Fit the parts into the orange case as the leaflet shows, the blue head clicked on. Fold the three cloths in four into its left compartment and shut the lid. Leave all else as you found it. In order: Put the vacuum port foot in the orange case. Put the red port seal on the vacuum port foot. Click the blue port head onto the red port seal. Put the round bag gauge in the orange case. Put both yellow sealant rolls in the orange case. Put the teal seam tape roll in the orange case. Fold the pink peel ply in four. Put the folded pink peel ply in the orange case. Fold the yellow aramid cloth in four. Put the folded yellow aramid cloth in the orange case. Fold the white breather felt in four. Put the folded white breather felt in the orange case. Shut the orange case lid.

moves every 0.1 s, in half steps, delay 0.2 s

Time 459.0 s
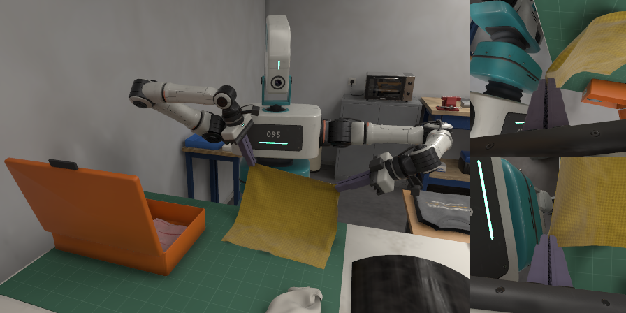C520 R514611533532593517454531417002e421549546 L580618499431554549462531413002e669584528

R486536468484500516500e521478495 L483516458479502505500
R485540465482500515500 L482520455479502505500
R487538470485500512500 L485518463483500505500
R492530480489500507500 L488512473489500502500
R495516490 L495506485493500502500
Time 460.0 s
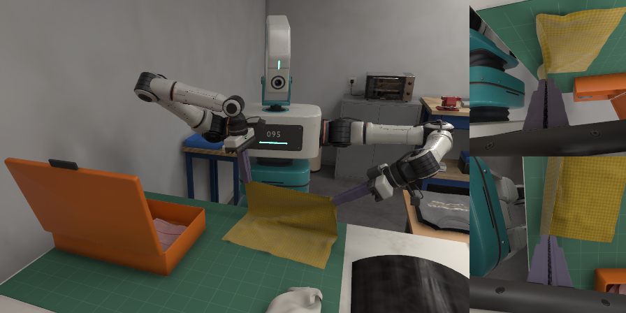C520 R510623523516599499451507413002e427543544 L575623486428559537459507409002e666583523

hold
R498500489503500499500 L499502491501500498500e494488492
R495502477 L497502480502500494500
R491504465505498498500 L494504470503500492500
R489508460506498496500 L491508465503502491500
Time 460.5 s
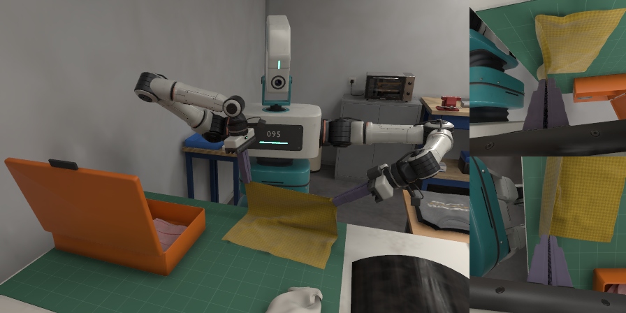C520 R509623522516599500451508413002e427543543 L574623485429560537459507409002e666582522

R485510459506500496500 L489510464503502491500
R484512462505500498500 L487510466503500491500
R483514464505498498500 L484514467501500490500
R480518466505498498500 L482518466501502490500
R480524467e494516494 L482524468501502490500
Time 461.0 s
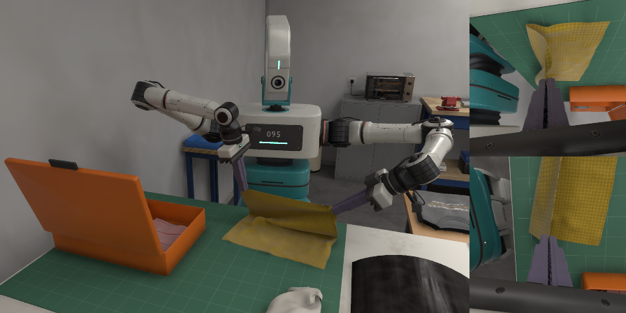C520 R506625511519598506453515413002e425549539 L571626476435564540459514410002e659577511

R478528471503502499500e496516494 L481530470501502490500
R482530473505500498500e493520491 L480532472500502489500
R482532473505500498500 L480534472500504489500
R481534474503500497500 L483534475501504490500
R483536477503500497500 L485536478501502490500
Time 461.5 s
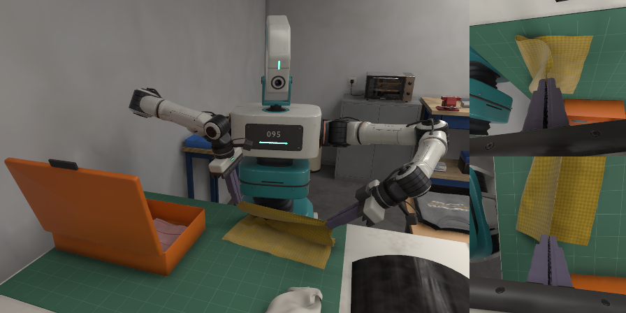C520 R500633503522597511453520414002e423555536 L566633467443570543458519411002e648576500

R486536478503500499500 L486536478499502491500
R488538479504500499500 L488538479499502491500
R488540481505500498500 L488540479501502492500
R488540481 L488540479501504492500
R489540483503502499500 L490540480499506491500
